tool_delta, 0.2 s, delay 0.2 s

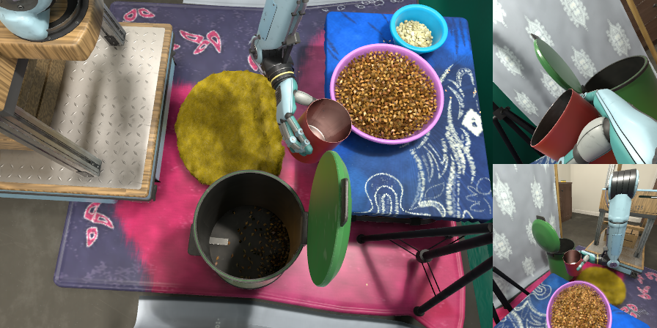R 162 851 379, 80 23 -55, -53 -16 -84, 96, tips 16 -15 122, 22 111 122, 3 103 126, -13 104 122, -28 106 101. Camera 1235, -1 94 33, 100 1 0

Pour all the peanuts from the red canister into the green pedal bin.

R490505605514515515496t501536506i499480506m501487500r501497501l500500501
